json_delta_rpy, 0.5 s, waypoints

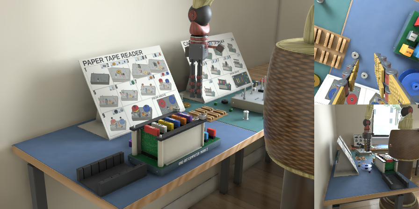R 488 -29 141, 0 1 -100, -32 95 1, 34. Base. Camera -224 1118 538, 59 -74 -32, -79 -62 -1

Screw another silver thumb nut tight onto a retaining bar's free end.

{"arm": {"position": {"x": 25.6, "y": -35.6, "z": -35.2}, "rotation": {"roll": -0.4, "pitch": -0.6, "yaw": 23.4}}, "base": {"forward": 0.2, "left": 0.1, "turn_left": 0.0}}
